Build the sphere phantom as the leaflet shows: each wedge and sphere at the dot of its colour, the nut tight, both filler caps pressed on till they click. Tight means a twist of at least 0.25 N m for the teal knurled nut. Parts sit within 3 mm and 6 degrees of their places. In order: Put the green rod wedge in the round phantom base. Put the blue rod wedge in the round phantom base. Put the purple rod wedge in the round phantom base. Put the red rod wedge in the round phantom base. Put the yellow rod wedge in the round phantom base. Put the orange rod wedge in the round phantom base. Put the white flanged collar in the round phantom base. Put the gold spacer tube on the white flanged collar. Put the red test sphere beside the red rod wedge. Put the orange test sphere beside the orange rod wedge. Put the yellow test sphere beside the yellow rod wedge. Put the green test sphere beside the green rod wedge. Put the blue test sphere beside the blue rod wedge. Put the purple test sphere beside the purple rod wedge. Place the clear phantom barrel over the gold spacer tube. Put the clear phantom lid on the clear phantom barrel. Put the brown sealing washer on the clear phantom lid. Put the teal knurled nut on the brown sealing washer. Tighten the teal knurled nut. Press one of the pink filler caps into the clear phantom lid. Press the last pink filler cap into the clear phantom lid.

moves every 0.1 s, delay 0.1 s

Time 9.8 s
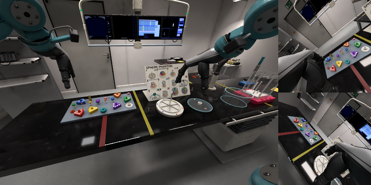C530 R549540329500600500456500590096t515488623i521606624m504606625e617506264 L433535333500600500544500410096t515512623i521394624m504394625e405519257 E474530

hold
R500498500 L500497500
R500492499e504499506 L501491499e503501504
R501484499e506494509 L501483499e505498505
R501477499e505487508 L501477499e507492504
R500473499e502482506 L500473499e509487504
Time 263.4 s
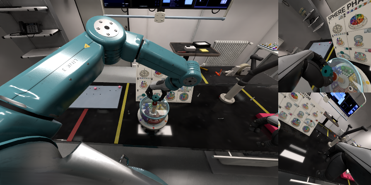C545 R611591280500600500539500592041t515519625i521574625m504575625e630543190 L523595332500600499587500450032t515477624i524431625m506430625e478522319 E523545

hold
hold
L500500500
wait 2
L500501499
L500502498
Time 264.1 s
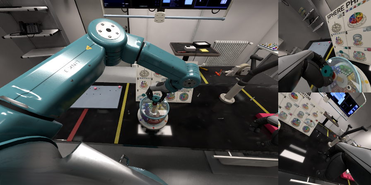C545 R611591280500600500539500592041t515519625i521574625m504575625e630543190 L523597332500600499587499450032t515477624i524431625m506430625e478523319 E523545

L500503498499499500500
L500504498
L500505499
L500505500
L500505500
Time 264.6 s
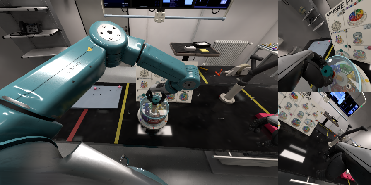C545 R611591280500600500539500592041t515519625i521574625m504575625e630543190 L523598331500600499587499451032t515477624i524431625m506430625e479524319 E523545

L500500500
hold
hold
hold
Lt500483496i498510498m501510497
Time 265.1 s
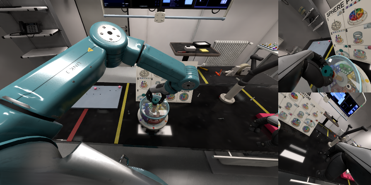C545 R611591280500600500539500592041t515519625i521574625m504575625e630543190 L523599331500600498587499451032t515477624i524430625m506430625e479525319 E523545

hold
L501500500500502500500t501479494i498512497m500511496
L501500499500511500500t502473492i498514496m499514495
L501500499500523500500t502473491i498515496
L500501499500537499500t502473491
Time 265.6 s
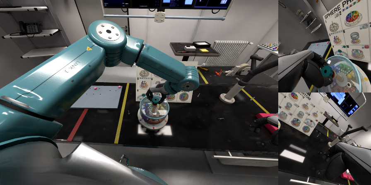C545 R611591280500600500539500592041t515519625i521574625m504575625e630543190 L523599331500600499581499442031t515476624i524431625m506430625e478524319 E523545

L500501499500547499500m500515495
L500501499500552499500
L500500499500553499500
L500500499500553499500
L500500499500553499500
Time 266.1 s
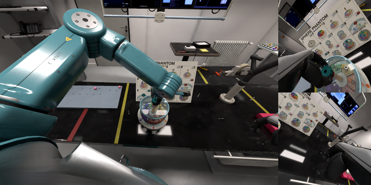C545 R611591280500600500539500592041t515519625i521574625m504575625e630543190 L523599331500600499508499400031t515476624i524431625m507430625e464519323 E523545

L500501499500554499500
L500502499499554500500
L500502498499553500500
L499502498499553500500
L499502497497551499500
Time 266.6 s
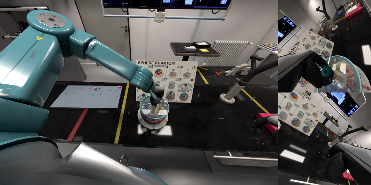C545 R611591280500600500539500592041t515519625i521574625m504575625e630543189 L523599331500600499422499437031t514476624i524431625m507430625e440519326 E523545

L502500498489536496500
L504499494480525496500t505474492
L502500492484534500500
L499502493496556499500t507471491i498512496
L497504497508574495500
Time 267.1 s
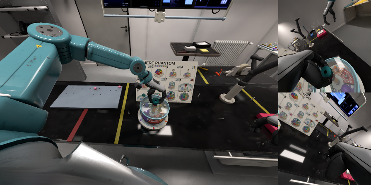C545 R611590280500600500539500592041t515519625i521574625m504575625e630543189 L523599330497599483400497501031t512477624i523433625m507431625e434526326 E523545

L498504499512581490500
L499503500507573491500
L499502500501562496500
L500502500499556500500
L500502499499554501500
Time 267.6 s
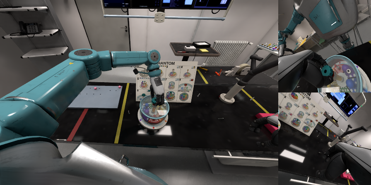C545 R611591280500600500539500592041t515519625i521574625m504575625e630543190 L523599331502600500470501595031t517476624i523431625m507430625e452543329 E523545

L500502499500554501500t501473491i499515496
L500501499500554501500
L500501500500553501500t500473491
L500501500500548501500
L500500500500539501500
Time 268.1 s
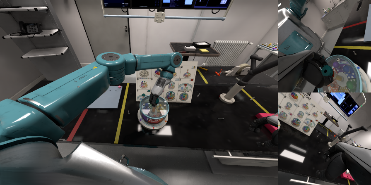C545 R611591280500600500539500592041t515519625i521574625m504575625e630543190 L523599332502600499560500580031t517476624i524431625m507430625e476544322 E523545

L500500500500523501500
L500500499500509501500
hold
hold
hold
Lt500486497i499507499m500507498e502496500
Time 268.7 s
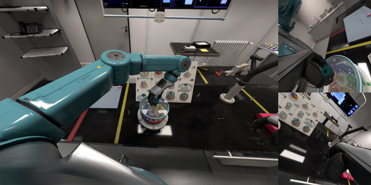C545 R611591280500600500539500592041t515519625i521574625m504575625e630543190 L523599331500600499580500560031t517476624i524431625m507430625e481542320 E523545

Lt500499500i499500500m500501500
L500500500500499500500t500501500i500499500m500499500
L500501500500497500500t500501500i500498500m500498500
L500501500500488500500t500501500i500498500m500498500
L500500500500477500500t500502500i500497500m500497500
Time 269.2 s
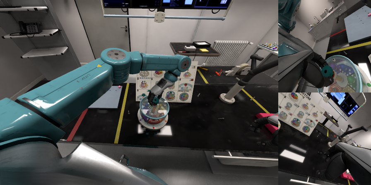C545 R611590280500600500539500592041t515519625i521574625m504575625e630543190 L523599331500600499579501561035t517479624i524429625m507429626e481541320 E523545

L500500500500463500500t499505500i500494500m500495500
L499501500500452501500t499504500e473503511
L499500500499446501500t499502500i500498500
L499499500499445500500t499500500
L499500500500445500500e446501514
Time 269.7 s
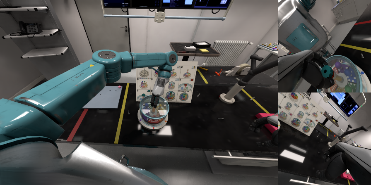C545 R611591280500600500539500592041t515519625i521574625m504575625e630543190 L523600331500600499522501598045t516483624i524423625m507423626e470543325 E523545

L499500500500445500500
L500500499500445500500e445494506
L500500499499446500500
L500499499500447499500
L500499499500448499500e462479496
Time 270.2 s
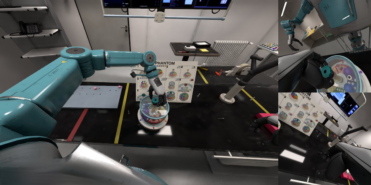C545 R611590280500600500539500592041t515519625i521574625m504575625e630543190 L523600331499600499430500572044t516483624i524424625m507423626e443541329 E523545

L500499499500455499500e475468495
L500500500500464499500
L500500500500468500500
L500500499499469500500
L500500498499470500500e502488498
